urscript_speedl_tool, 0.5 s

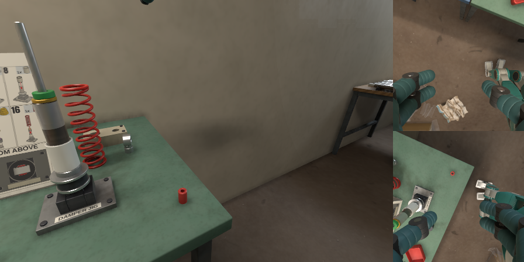R -25 -61 226, -1 100 0, 82 1 -57, 55, tips 0 -37 145, 12 35 147, -12 35 146. L -473 -31 -279, 0 100 0, 70 0 72, 60, tips 0 39 145, 12 -38 146, -12 -38 146. Base. Head -46 25. Camera 276, 0 42 91, 100 0 0

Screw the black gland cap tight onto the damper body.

speedl(in_tool([0.000, 0.000, 0.000, 0.00, 0.00, 0.00]), a=5) # right
rq_move(145) # right
set_thumb([0.000, 0.000, 0.000]) # right
set_index([0.000, 0.000, 0.000]) # right
set_middle([0.000, 0.000, 0.000]) # right
speedl(in_tool([0.000, 0.000, 0.000, 0.00, 0.00, 0.00]), a=5) # left
rq_move(134) # left
set_thumb([0.000, 0.000, 0.000]) # left
set_index([0.000, 0.000, 0.000]) # left
set_middle([0.000, 0.000, 0.000]) # left
set_base([0.078, 0.117, -0.341])
set_head([0.00, 0.00])
